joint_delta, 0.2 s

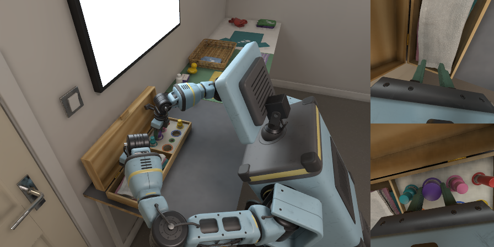R joints 135 18 -98 66 -88 80 -132, 683 -117 49, 20 1 -98, 1 -100 -1, 41. L joints 136 37 -86 89 87 -91 -38, 625 208 116, 25 0 -97, -97 -1 -25, 31. Torso joints 260. Base. Camera 205 697 899, 28 -71 -64, -93 -36 -2

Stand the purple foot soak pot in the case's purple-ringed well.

R500500500500500500500515 B500500500
